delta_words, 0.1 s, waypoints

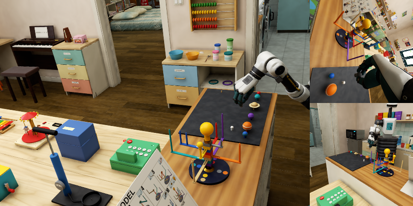R 326 685 1212, -14 95 27, -89 0 -45, 9, tips 15 33 124, 24 58 126, 6 57 125, -10 42 56, -22 41 51. Base. Camera 894, -6 46 88, 99 13 0

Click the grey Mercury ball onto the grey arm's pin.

R left 58 up 25 near 100 ccw 27 close 9t503523491i497486494m499490495r501499500l501499501 B500500500
